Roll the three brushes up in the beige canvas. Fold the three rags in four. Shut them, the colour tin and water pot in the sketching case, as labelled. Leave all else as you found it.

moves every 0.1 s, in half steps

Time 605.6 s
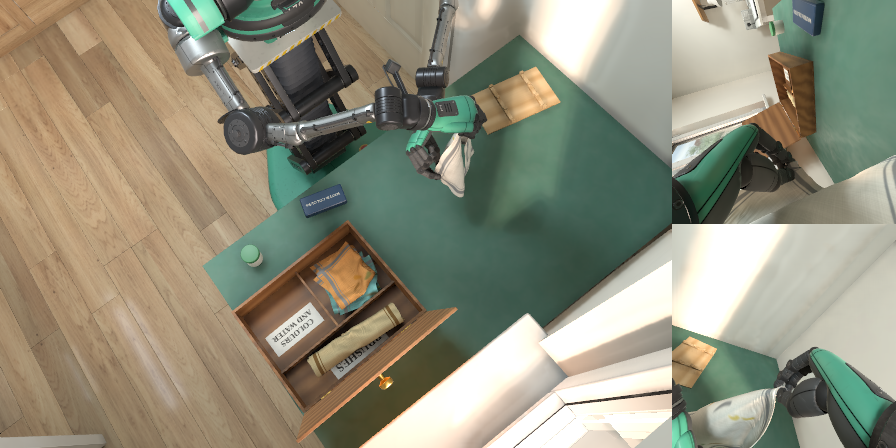C569 R534763394531595505594469515000t515546622i524556624m506552623r490543556l478541551e421759398 L519808389548544424585500553000t515461626i525449626m507449626r490460564l479461558e534781520

Lr500500497
Lr500500497l501500497
hold
Lt504479491r500500497
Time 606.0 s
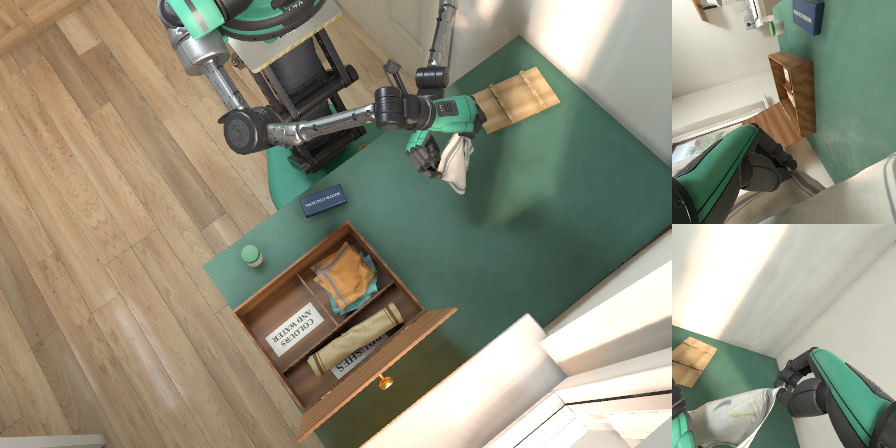C569 R534763394531595505594469515000t515546622i524556624m506552623r490543556l478541551e421759398 L519808389548544424585500553000t513457624i525453625m502450625r490460561l479461555e534781520

Lm504510495r500499497l500500498
Ll500500498
Lr500499497l500499498
Lr500499498
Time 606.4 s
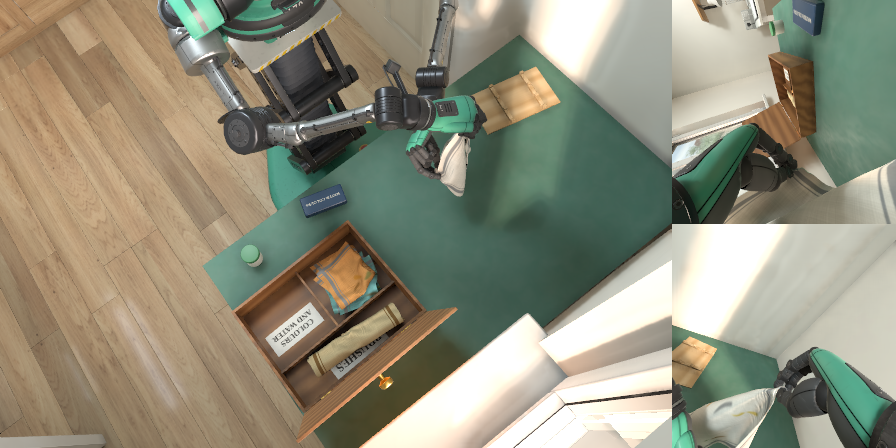C569 R534763394531595505594469515000t515546622i524556624m506552623r490543556l478541551e421759398 L519808389548544424585500553000t515457624i526452625m509449626r490459558l479460552e534781520

Lt502478492l500499499
Lr500499499l500499499
Lr500499499
Lt502478491m496513493l500499499
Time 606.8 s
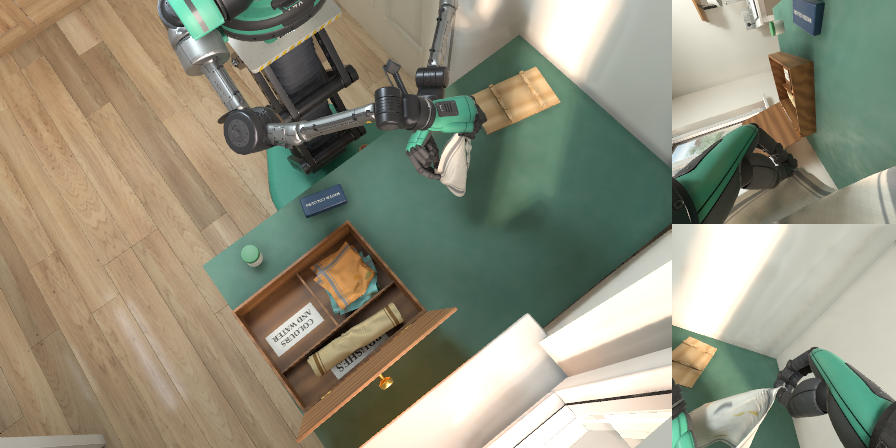C569 R534763394531595505594469515000t515546622i524556624m506552623r490543556l478541551e421759398 L519808389548544424585500553000t516456625i527451625m509448627r490458556l478459551e534781520

Lr499499499
hold
hold
hold
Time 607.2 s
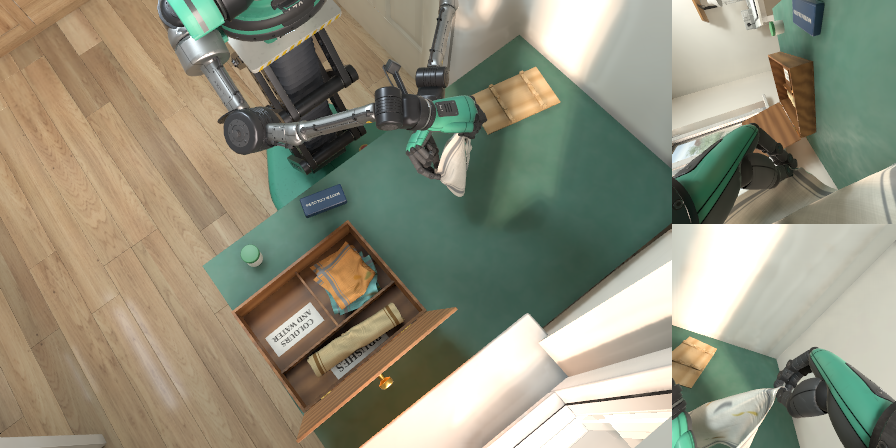C569 R534763394531595505594469515000t515546622i524556624m506552623r490543556l478541551e421759398 L519808389548544424585500553000t515456625i526451625m508449627r490457556l478458551e534781520

hold
hold
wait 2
R494500500 L493498504503500503500
R490500498500498500500 L484496509505500506500
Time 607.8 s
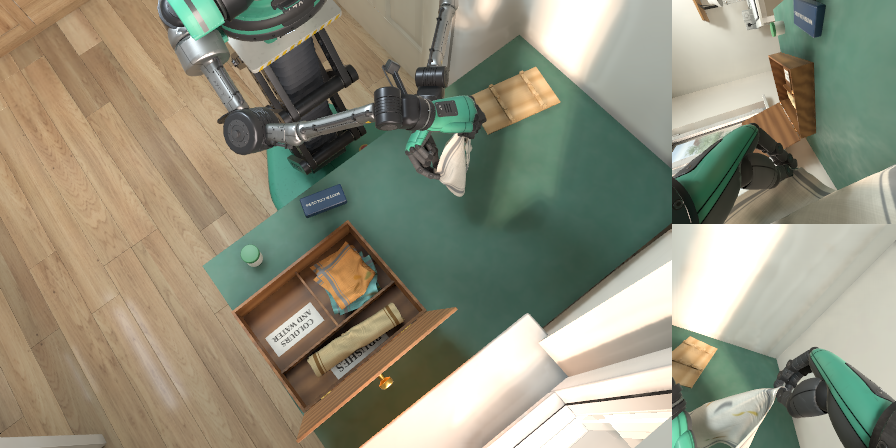C569 R533763394531595505594469515000t515546622i524556624m506552623r490543556l478541551e421759398 L519808389547545424585500553000t515456625i526451625m508449627r490457556l478458551e534781520

R487500498 L478494514506500508500
R486500499501498502500 L474494516506498508500
R485502497500498503500 L474494516508498509500
R485502497498496501500 L473492518509500511500
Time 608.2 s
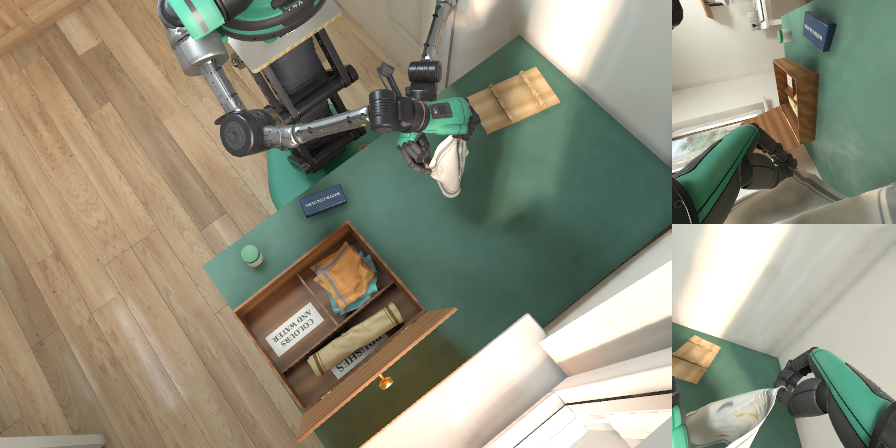C569 R531763393530595505594470516000t515546622i524555624m506552623r490543556l478541551e419760397 L514808393545551427584503554000t515456625i526451625m508449627r490457556l478458551e534782521

R482504497 L473490518509500511500
R482504497500498500500 L471492519509498511500e494508505
R479504497501498502500 L469492519509498511500e494510505
R479504497501496502500e482502491 L466492521510500512500e495506504
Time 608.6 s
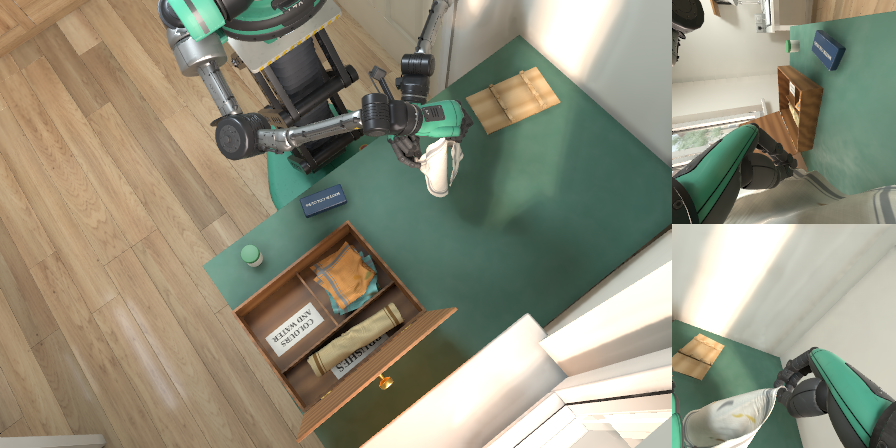C569 R526765393529595506594470518000t515546622i524555624m506552623r490543556l478541551e416761396 L507806397541560431584506554000t515456625i526451625m508449627r490457556l478458551e533783522

R479506497 L466492521510500515500e498504504
R482506497500496500500 L467494520509498514500e497502503
R487506498 L479496512506498508500e498502501
L491498505
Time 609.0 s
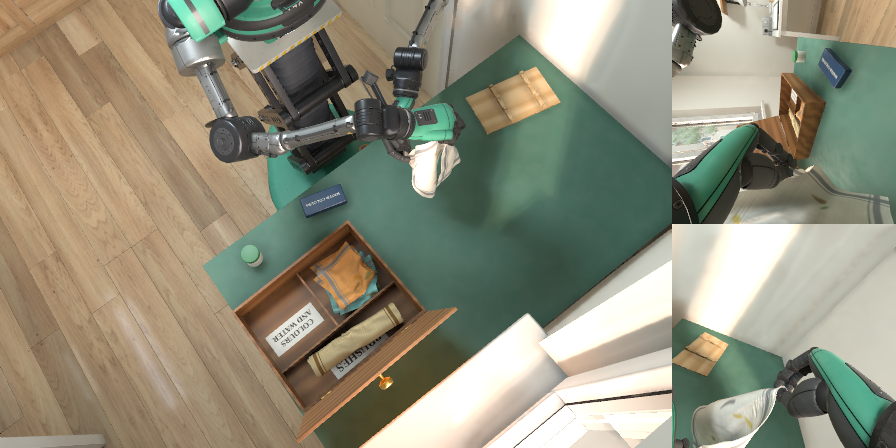C569 R523766392529595506593470520000t515546622i524555624m506552623r490543556l478541551e413762395 L502805401537566434583509556000t515456625i526451625m508449627r490457556l478458551e533783523

L498500501
hold
hold
hold
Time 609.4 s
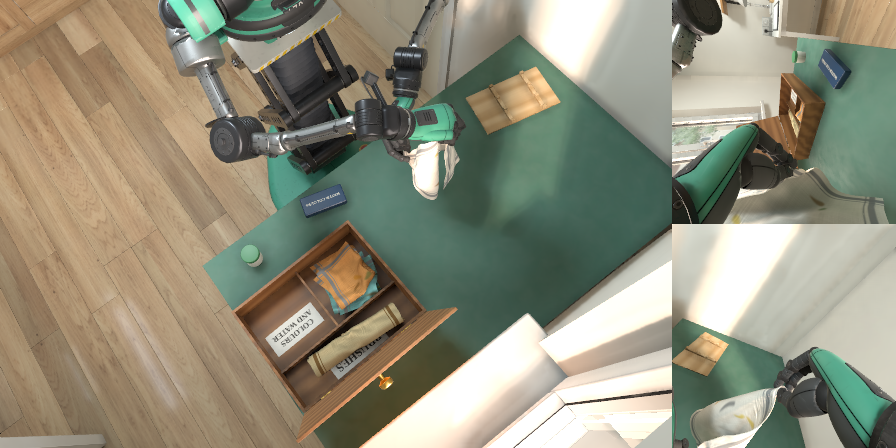C569 R523766392529595506593470520000t515546622i524555624m506552623r490543556l478541551e413762395 L502805401537566435583509555000t515456625i526451625m508449627r490457556l478458551e533783523

hold
hold
hold
hold
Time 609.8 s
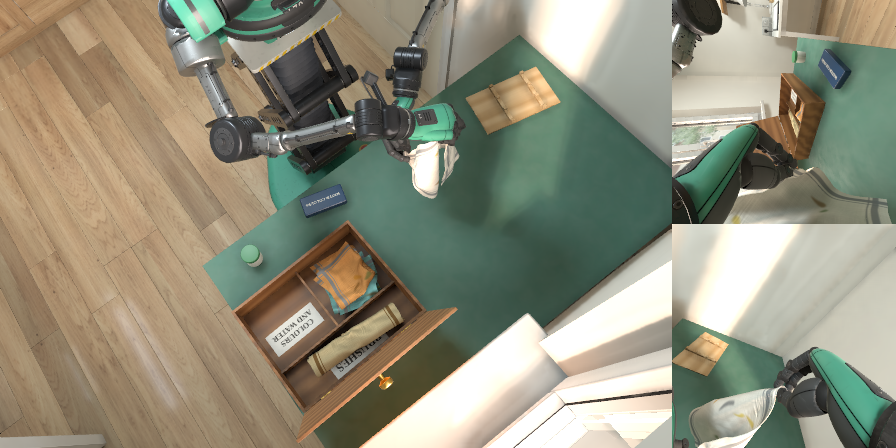C569 R523766392529595506593470520000t515546622i524555624m506552623r490543556l478541551e413762395 L502805401537566435583509555000t515456625i526451625m508449627r490457556l478458551e533783523

hold
hold
hold
hold
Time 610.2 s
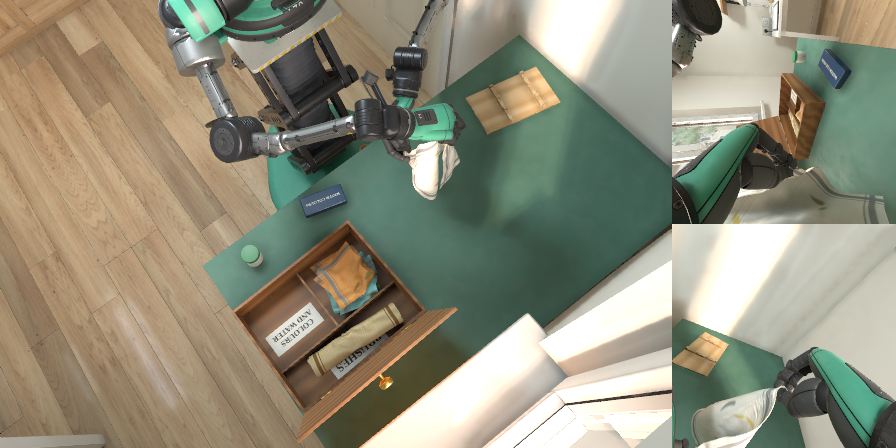C569 R523766392529595506593470520000t515546622i524555624m506552623r490543556l478541551e413762395 L502805401537566435583509555000t515456625i526451625m508449627r490457556l478458551e533783523

hold
hold
hold
hold
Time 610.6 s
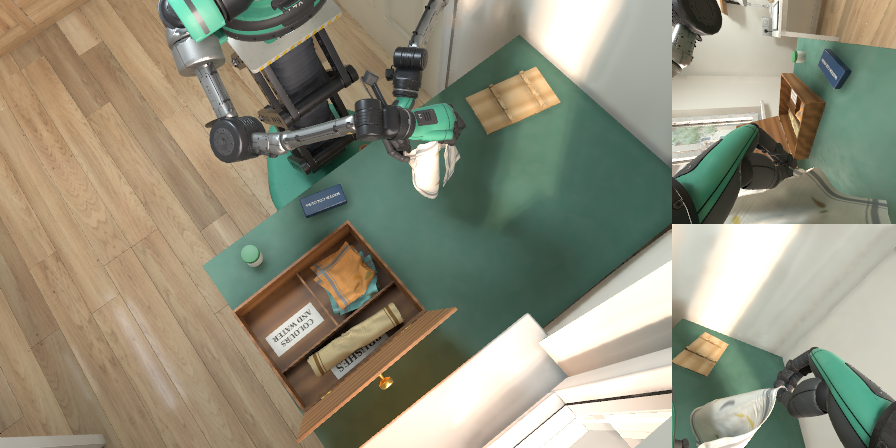C569 R523766392529595506593470520000t515546622i524555624m506552623r490543556l478541551e413762395 L502805401537566435583509555000t515456625i526451625m508449627r490457556l478458551e533783523

hold
hold
hold
hold
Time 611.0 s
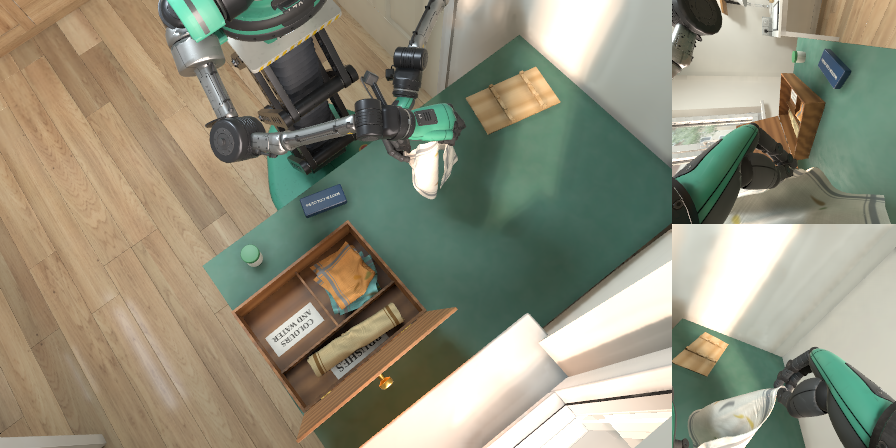C569 R523766392529595506593470520000t515546622i524555624m506552623r490543556l478541551e413762395 L502805401537566435583509555000t515456625i526451625m508449627r490457556l478458551e533783523

hold
hold
hold
hold
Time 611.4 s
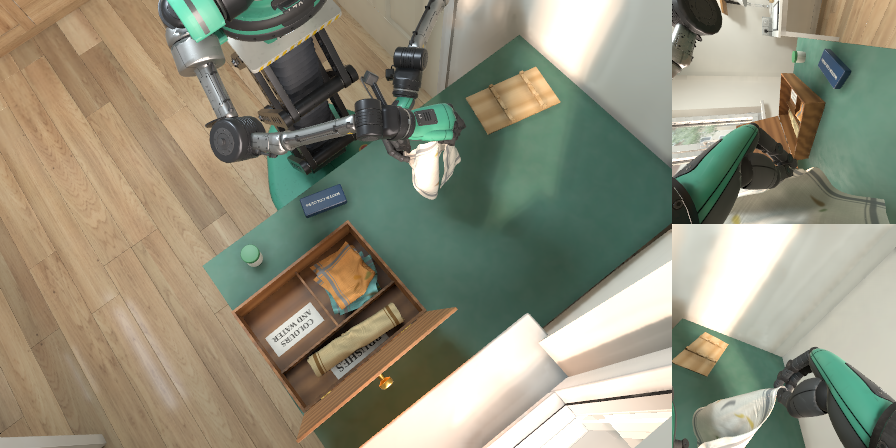C569 R523766392529595506593470520000t515546622i524555624m506552623r490543556l478541551e413762395 L502805401537566435583509555000t515456625i526451625m508449627r490457556l478458551e533783523

hold
hold
hold
R489502499 L486496509505500506500
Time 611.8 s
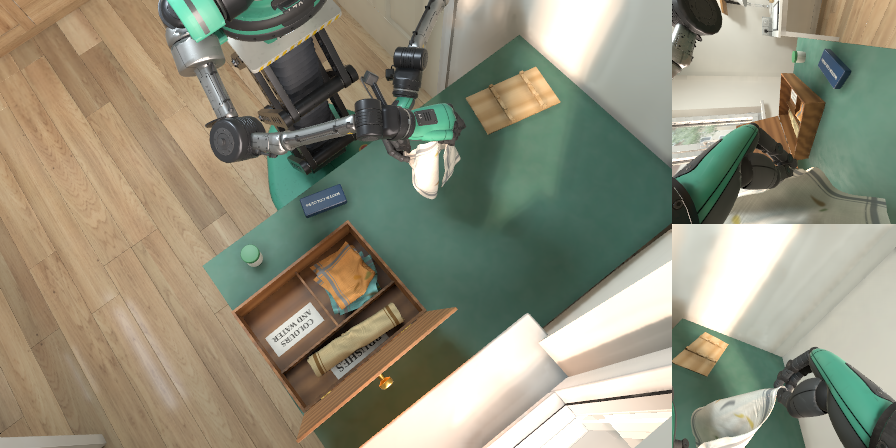C569 R523766392529595506593470520000t515546622i524555624m506552623r490543556l478541551e413762395 L502805401537566435583509555000t515456625i526451625m508449627r490457556l478458551e533783523

R480506498498498501500 L471494519510500512500
R475510495498496501500 L464490522512498514500
R475510495 L464490522513498515500
R475510495501496502500 L466488521513498515500
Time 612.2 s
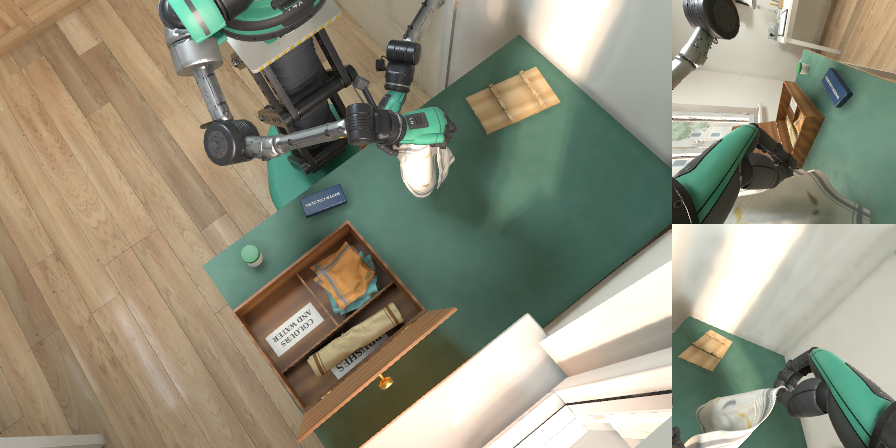C569 R518768391529596506593471522000t515546622i524555624m506552623r490543556l478541551e409764394 L494804406530575441581513557000t515456625i526451625m508449627r490457556l478458551e532784523

R476510497501496502500 L466488521511498517500
R476512497501496502500 L466488521511498517500
R475512495498496501500 L467486523513500515500
R475512495498496501500 L467482523513500515500
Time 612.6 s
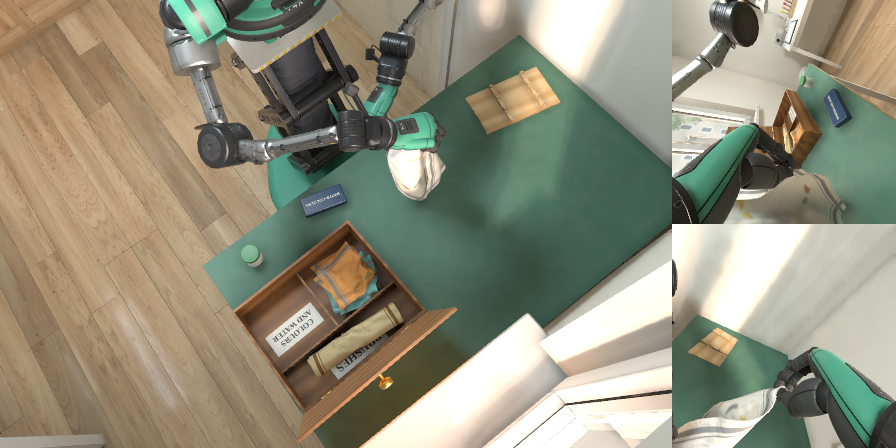C569 R513770390528596507593472525000t515546622i524555624m506552623r490543556l478541551e405766393 L487801411521583448579516559000t515456625i526451625m508449627r490457556l478458551e532784522

R475514495498496501500 L467482523513498515500
R475514495501496502500 L466480521513498515500
R476514497501496502500 L467478520513498515500
R476514497500496500500 L471478519513500515500
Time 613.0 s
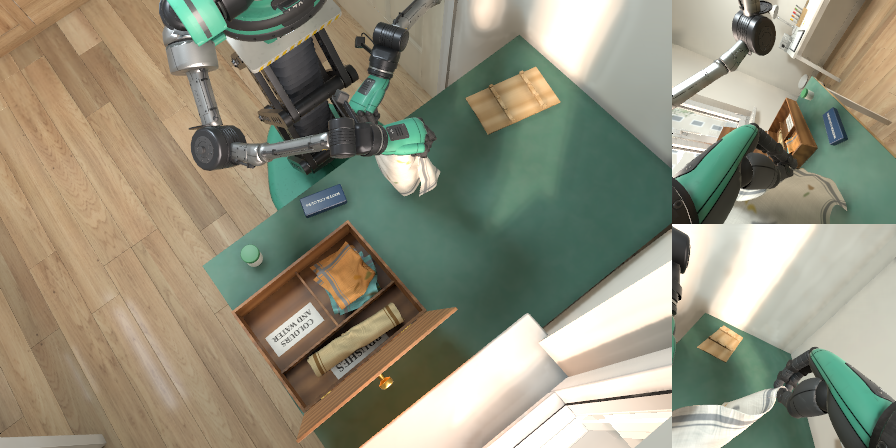C569 R508773390527596508592472527000t515546622i524555624m506552623r490543556l478541551e400768393 L480797415513589456576519561000t515456625i526451625m508449627r490457556l478458551e532785520

R476514497498496501500 L473478518511500517500
R476512497498496501500 L474478516511498517500
R476512497501496502500 L474478516512498514500
R478514495501496502500 L476476512512498514500
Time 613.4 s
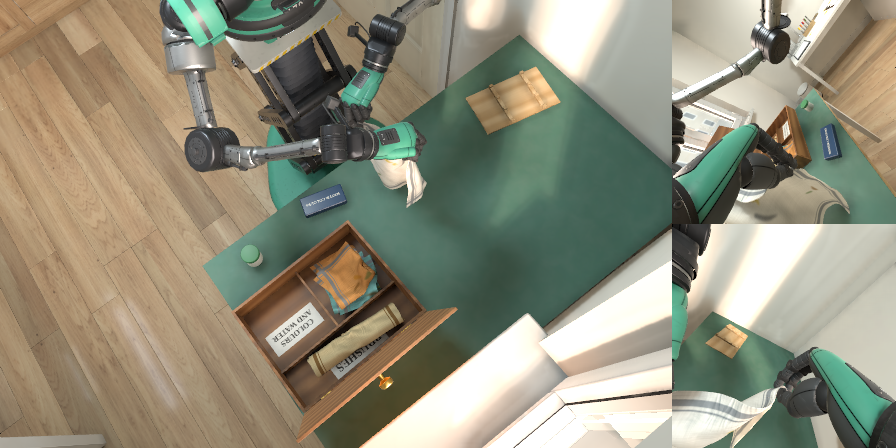C569 R503776389526596508591473530000t515546622i524555624m506552623r490543556l478541551e396769393 L474793419504593464574522564000t515456625i526451625m508449627r490457556l478458551e531785518

R478514495 L478476511512500514500
R479514497498498501500 L482478510512500514500
R481514496498496501500 L482480510510498512500
R481514496 L484480509510498512500
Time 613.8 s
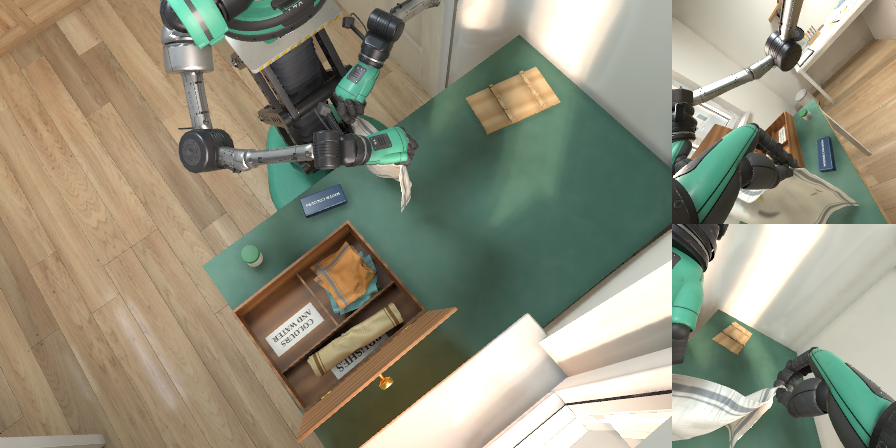C569 R499779388525596508591474532000t515546622i524555624m506552623r490543556l478541551e392771394 L470789422495596471571524566000t515456625i526451625m508449627r490457556l478458551e531785515

R482512497 L484480506510500512500
R482510497500498500500 L487482503509500511500
R483510496500496500500 L488482502509498511500
R485512497 L491484502508498509500
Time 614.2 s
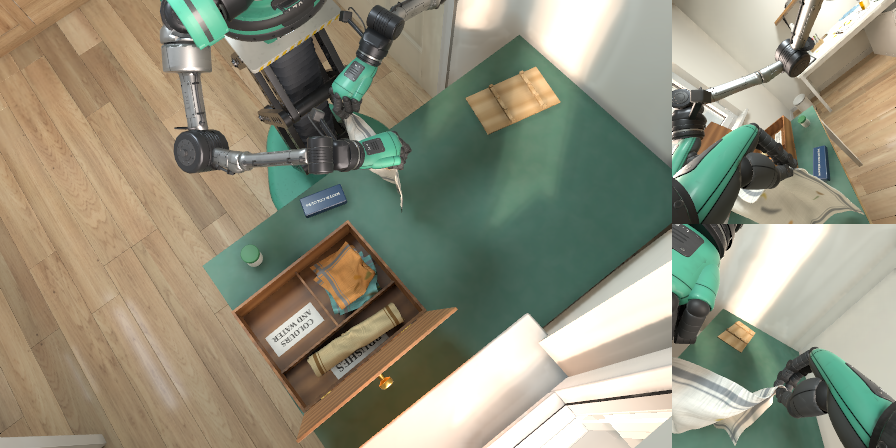C569 R495781387525596509590473533000t515546622i524555624m506552623r490543556l478541551e389772394 L467785423488597477569525568000t515456625i526451625m508449627r490457556l478458551e531784511

R486512499501498502500 L491486502506500510500
R487510500501498502500 L491488502505500509500
R489508499 L494488502506500508500
R493504498
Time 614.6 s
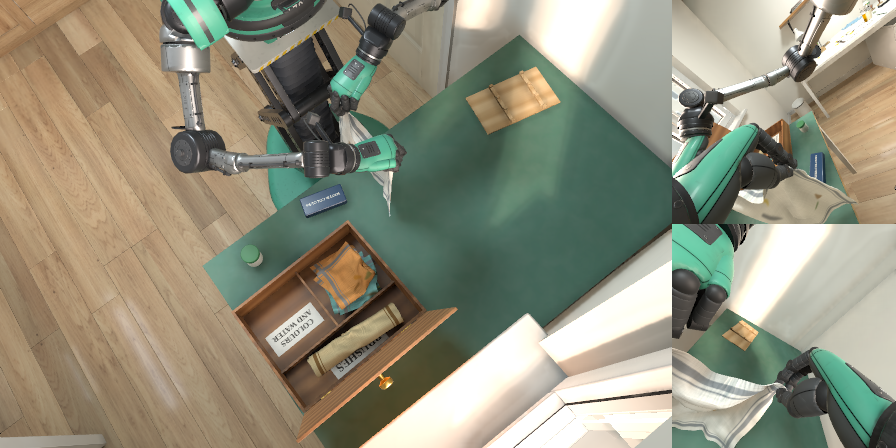C569 R493784387524597510590474534000t515546622i524555624m506552623r490543556l478541551e386773394 L466783423482597481567526569000t515456625i526451625m508449627r490457556l478458551e530784509

L500496500
hold
hold
hold
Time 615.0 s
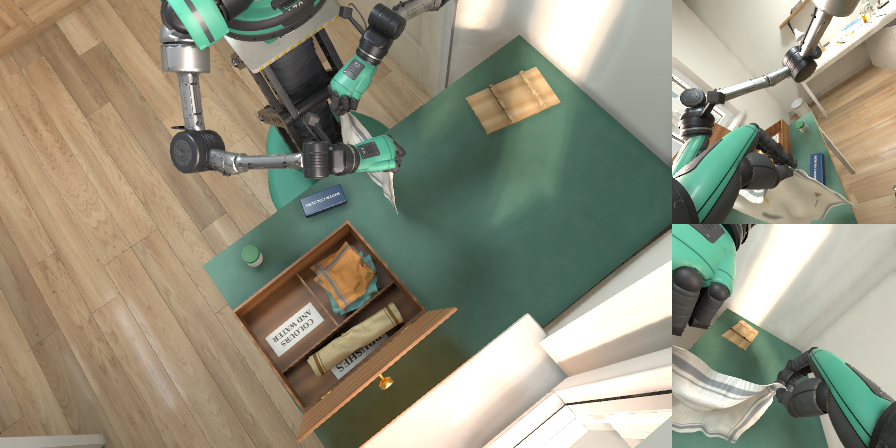C569 R493784387524597510590474534000t515546622i524555624m506552623r490543556l478541551e386773394 L466783423482597481567526569000t515456625i526451625m508449627r490457556l478458551e530784509

hold
hold
R498504494 L493504498
R495506488 L486508496
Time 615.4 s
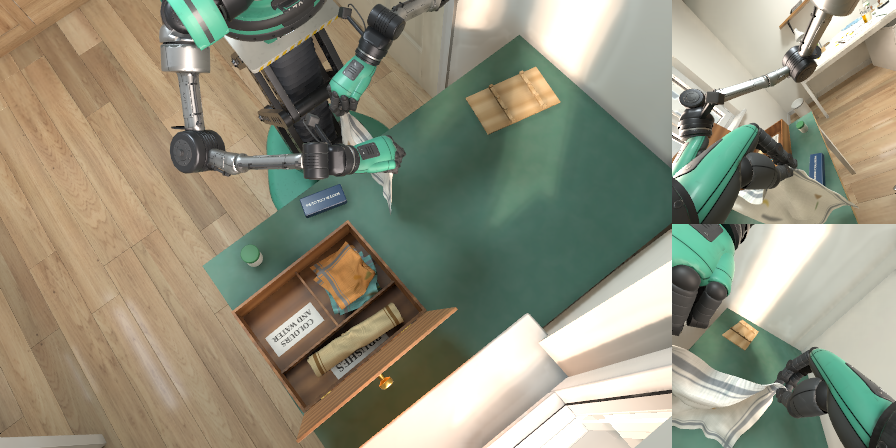C569 R492784386524597510590474534000t515546622i524555624m506552623r490543556l478541551e386773395 L465783423482597481567526569000t515456625i526451625m508449627r490457556l478458551e530784509

R491510484 L485510494
R491508484 L485508494
R493510482 L485508494
R494508484 L485510494
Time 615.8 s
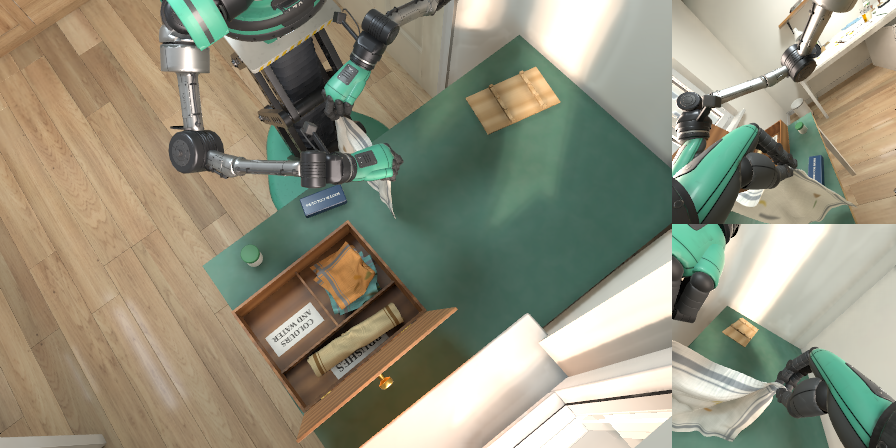C569 R491786383524596510590474534000t515546622i524555624m506552623r490543556l478541551e385773395 L462785422482597481567526569000t515456625i526451625m508449627r490457556l478458551e529786507

R493510485 L485510494
R493508485 L486508496
L490504498
R499502496
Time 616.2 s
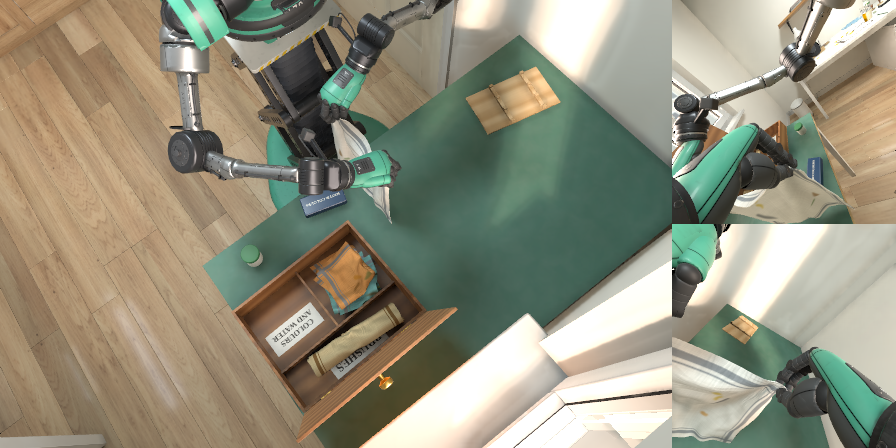C569 R490787380524596510590474534000t515546622i524555624m506552623r490543556l478541551e385773395 L460787421482597481567526569000t515456625i526451625m508449627r490457556l478458551e527787506

R500500500
hold
hold
L500500500
